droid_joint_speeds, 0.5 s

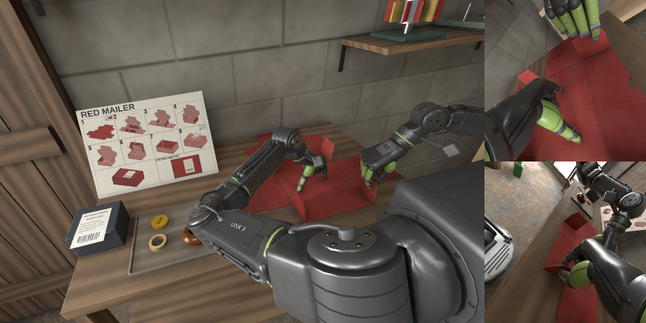R joints 66 58 -67 127 91 -62 -22, 357 -118 897, 7 0 -100, 9 100 1, 0, tips 17 40 122, 20 53 124, 6 45 63, -10 42 56, -22 41 51. L joints 61 28 -63 98 74 -68 -15, 467 6 853, 1 -1 -100, -26 96 -1, 69, tips 15 11 123, 15 -102 125, 7 -43 74, -10 -40 66, -21 -39 60. Torso joints 358. Base. Camera -64 351 1379, 80 -17 -57, -26 -96 -8

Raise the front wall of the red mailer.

[0.04, -0.04, 0.02, -0.09, 0.08, -0.06, -0.04, 1.00, 0.002, 0.002, -0.001, 0.000, -0.004, -0.001, 0.000, 0.000, 0.000, 0.000, 0.000, 0.000, 0.000, 0.000, 0.000, -0.02, 0.00, -0.01, -0.01, -0.01, 0.02, -0.01, 0.44, 0.000, -0.003, 0.000, 0.000, 0.000, 0.000, 0.000, 0.000, 0.000, 0.000, 0.000, 0.000, 0.000, 0.000, 0.000, 0.000, 0.000, 0.000, 0.000]
